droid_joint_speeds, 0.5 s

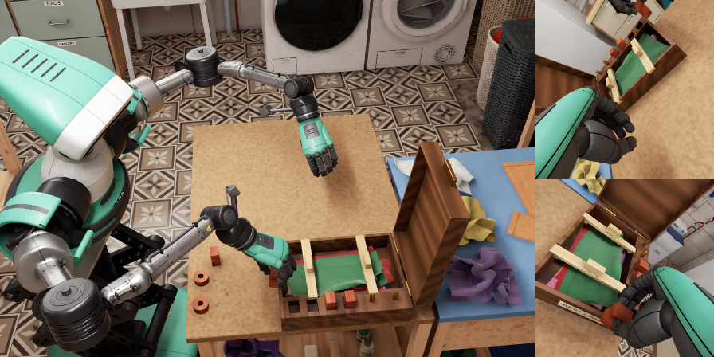R joints 128 48 -110 115 72 -63 64, 547 -113 125, 1 -1 -100, 99 15 0, 17, tips 16 32 124, 21 64 125, 4 64 126, -13 58 121, -28 60 109. L joints 103 58 -82 89 110 -61 -51, 608 213 142, 25 2 -97, -29 96 -6, 4, tips 15 -38 125, 21 -56 125, 4 -56 125, -12 -57 121, -27 -59 109. Torso joints 177. Base. Camera 716 -871 1171, -16 70 -70, 98 18 -4

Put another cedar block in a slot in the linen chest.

[-0.14, -0.11, -0.02, -0.56, 0.21, 0.30, -0.63, 0.98, 0.000, 0.000, 0.000, 0.000, 0.000, 0.000, 0.000, 0.000, 0.000, 0.000, 0.000, 0.000, 0.000, 0.000, 0.000, 0.00, 0.00, 0.00, 0.00, 0.00, 0.00, 0.00, 0.96, 0.000, 0.000, 0.000, 0.000, 0.000, 0.000, 0.000, 0.000, 0.000, 0.000, 0.000, 0.000, 0.000, 0.000, 0.000, 0.000, 0.000, 0.000, 0.000]
